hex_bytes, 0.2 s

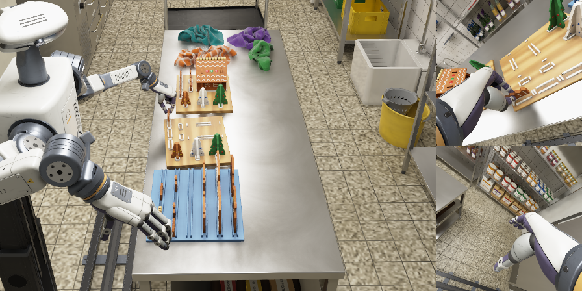R -154 759 746, 0 100 0, 100 0 1, 96, tips 15 -12 123, 21 106 124, 4 106 125, -13 107 122, -28 104 102. L -203 1257 1978, 2 100 -1, -99 2 -13, 0, tips 15 -37 124, 17 -54 126, 6 -45 63, -10 -42 56, -22 -41 51. Base. Camera 2189, 0 59 81, 100 -1 0

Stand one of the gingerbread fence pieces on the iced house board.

8008008008008008000008008008008008008008008008008008008008008008007D3800838800800800FFF800800800800800800800800800800800800800800800800800800
